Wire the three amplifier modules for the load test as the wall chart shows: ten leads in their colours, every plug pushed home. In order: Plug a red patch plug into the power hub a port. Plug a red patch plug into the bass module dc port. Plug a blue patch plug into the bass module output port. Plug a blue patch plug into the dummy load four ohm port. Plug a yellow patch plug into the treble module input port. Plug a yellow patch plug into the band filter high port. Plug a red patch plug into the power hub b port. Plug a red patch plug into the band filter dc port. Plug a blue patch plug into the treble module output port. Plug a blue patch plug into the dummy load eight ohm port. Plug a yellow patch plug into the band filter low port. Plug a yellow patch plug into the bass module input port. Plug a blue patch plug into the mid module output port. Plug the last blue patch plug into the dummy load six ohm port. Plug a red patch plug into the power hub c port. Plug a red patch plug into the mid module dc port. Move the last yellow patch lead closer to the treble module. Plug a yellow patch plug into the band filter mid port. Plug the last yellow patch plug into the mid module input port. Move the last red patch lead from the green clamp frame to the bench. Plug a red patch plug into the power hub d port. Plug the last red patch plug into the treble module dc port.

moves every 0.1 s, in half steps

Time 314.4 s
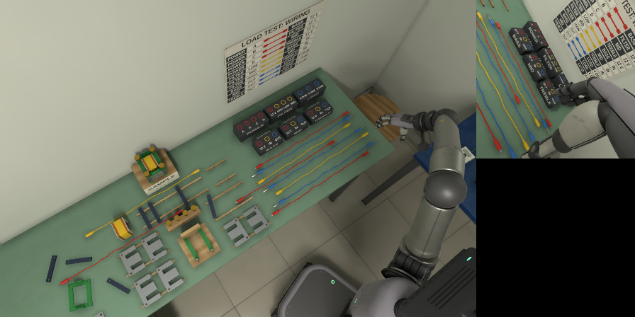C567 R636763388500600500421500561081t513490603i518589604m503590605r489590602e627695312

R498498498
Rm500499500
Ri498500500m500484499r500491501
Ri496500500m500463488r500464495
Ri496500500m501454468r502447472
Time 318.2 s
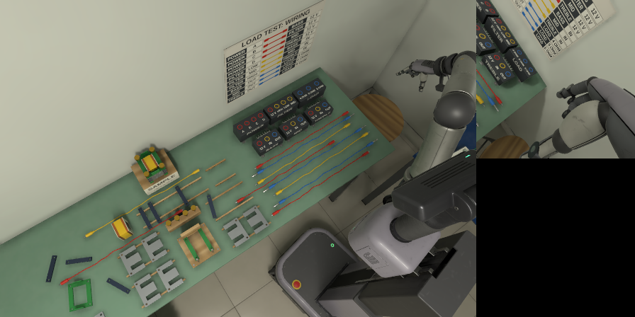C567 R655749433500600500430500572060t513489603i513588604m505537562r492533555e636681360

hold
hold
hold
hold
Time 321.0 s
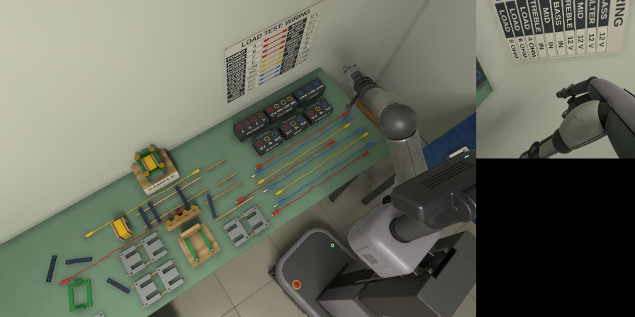C567 R611766450532579552446470579060t513489603i513588604m505537562r492533555e603688356

R548572463482524474500e486520520
R541566461480520478500e488518518
R535560462480518480500e490518516
R530552464482514484500e492516514
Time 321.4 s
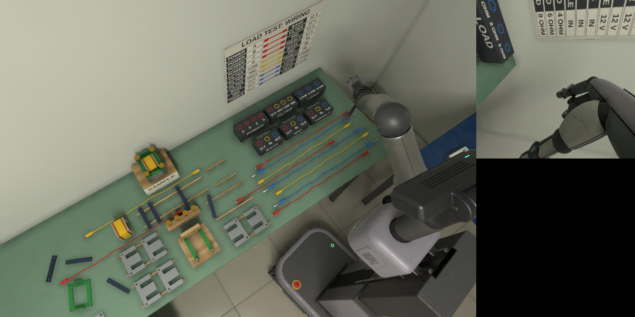C567 R620779444550578538454486588060t513489603i513588604m505537562r492533555e601691359

R524542468484512486500e492514510
R518532472488508490500e494510508
R512522478490506492500e496508506
R508514484
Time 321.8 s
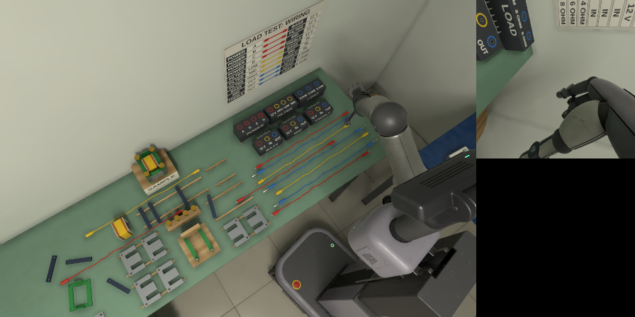C567 R624785440557577530458496591060t513489603i513588604m505537562r492533555e600693360

hold
hold
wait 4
R498496496
hold
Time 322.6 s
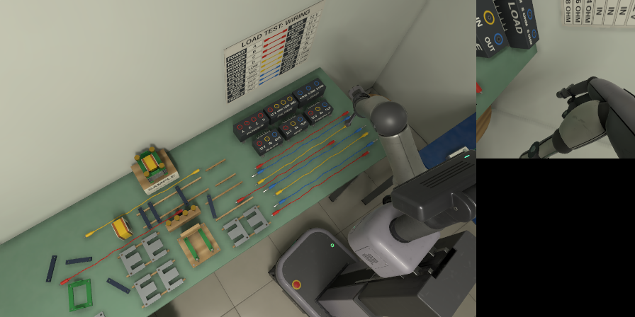C567 R624786439558577528459497591060t513489603i513588604m505537562r492533555e600693361

hold
hold
hold
R496512502t500506501i499494500
R494530506t500510499i499488494
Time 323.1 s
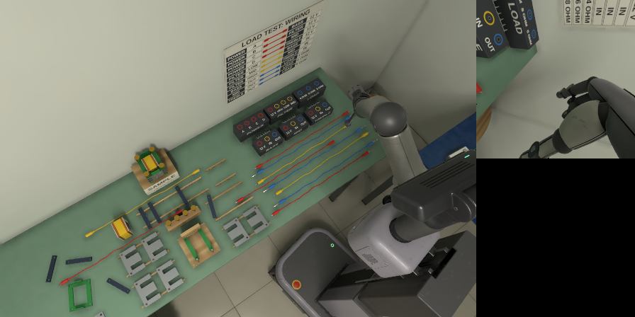C567 R624786439558577528459497591060t513490603i513588604m505537562r492533555e600693361

R490552512t500512494i500488491
R486568518t500513488i500489487
R482586524t500511488i501490492
R480600528t501511492i501489496
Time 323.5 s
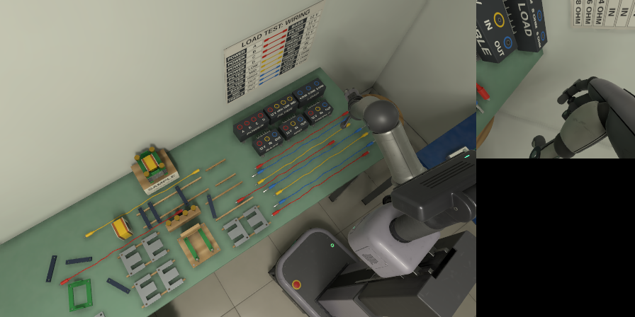C567 R622796441558577528459497591032t513508594i513568592m505537562r492533555e598701367

R480608526t501510497i501490499
R484608524t501511499i500495500
R486596518500502500500t501509500i501495500
R490582512t499500499i500498499
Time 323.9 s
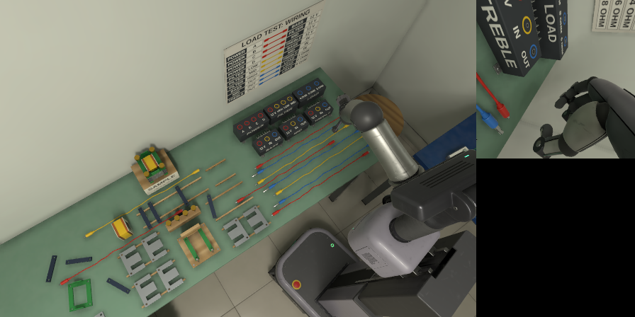C567 R620810445558577528459498591017t514519591i514560592m505537562r492533555e594715374

R492566508t499502498i501492497m500500498r500501498
R494552504t500500499i500498500m501500500r500501500
R496534502t501502500m500500501r500500501
Rt501502500i500498500m500500501r500500501
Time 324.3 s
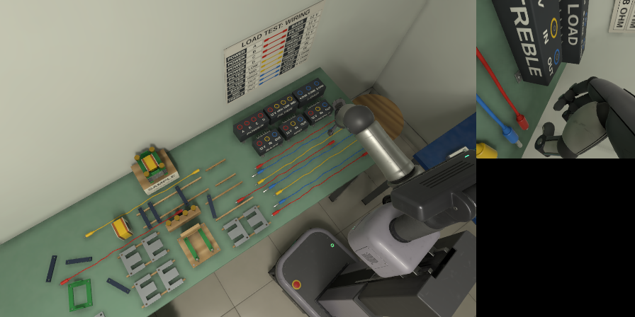C567 R619822447558577527460498592012t514522590i515555591m505536562r492534555e593724377

Rt501508498i502491497m500500498r500500498
Rt500502500i500498500m500500499r501500500
Rt500499501i499504501m500500501r500500501
Ri499506502
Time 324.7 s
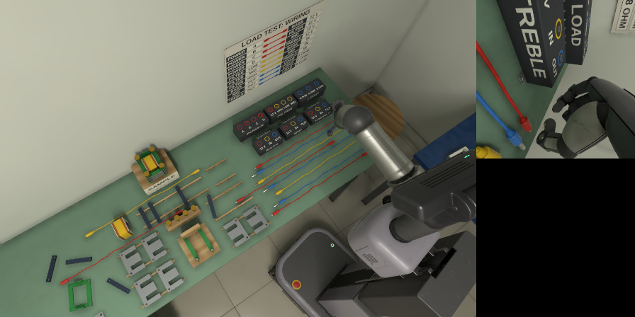C567 R618823447558577527460498592007t514525590i515552591m505536561r492534555e593725377

R502500498500500498500
R510508504492500496500
R518518510484500492500
R524528516476500488500
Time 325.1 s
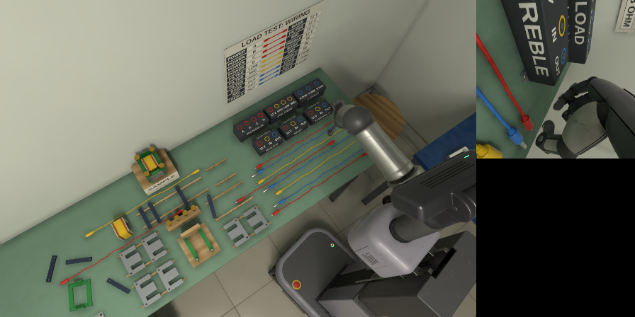C567 R620824448559577525460501592010t514524590i515556592m505536563r492534556e593726378

R526534518474500488500
R520534516478498490500
R514532510484498494500
R508526504
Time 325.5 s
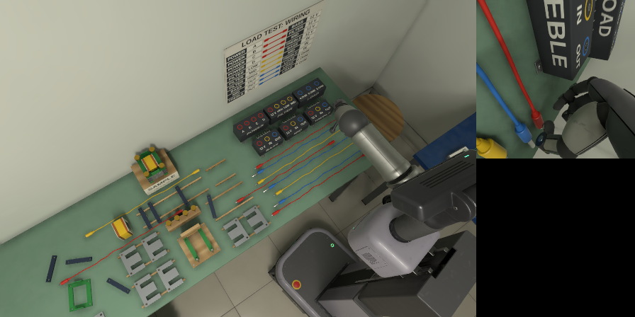C567 R623829450564575515460515590010t514524590i515556592m505536563r492534556e592733379

R504522502496500498500
R500514504
R494508508
R492502510
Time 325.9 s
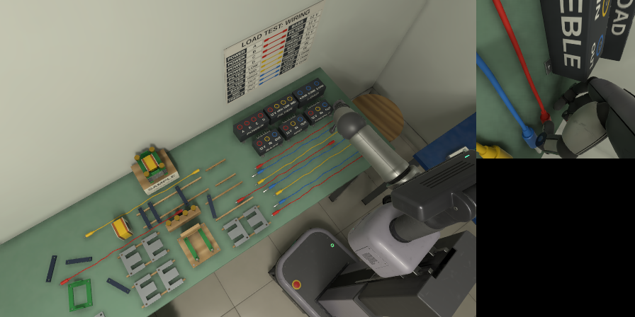C567 R624832451564575514460517590010t514523590i515556592m505536563r492534556e592737379

R488500512
R488498514508500504500
R490500512516500506500
R494502508526500510500e530486522
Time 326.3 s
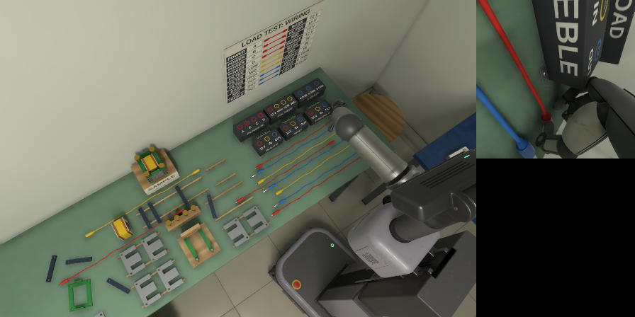C567 R622833454563576516460514591010t514523590i515556592m505536563r492534556e592739379

R496506504530500512500
R498506500524500510500
R498506498518500508500
hold
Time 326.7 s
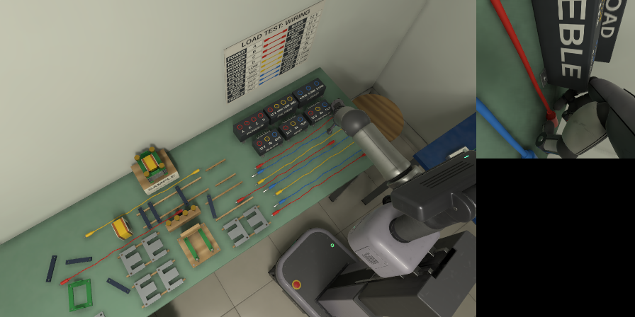C567 R622834455559576526460500592010t514523590i515555591m505536563r492534556e596737382

hold
hold
Rt501504500i500496500
Ri500495500
